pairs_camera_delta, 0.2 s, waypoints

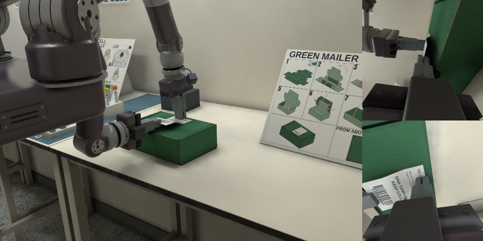R -2 -18 1181, 14 91 39, 69 -37 63, 3. L -75 6 1109, 69 -21 69, 1 96 28, 0. Base. Camera 448, -6 -95 -32

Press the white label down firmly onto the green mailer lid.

R: position x=+0 y=+5 z=+1 rotation rx=+0.2 ry=+0.0 rz=+0.0 grip=+4 | L: position x=+0 y=+0 z=+0 rotation rx=-0.1 ry=+0.0 rz=+0.1 grip=-1 | base forward=+0 left=+0 turn_left=+0.0
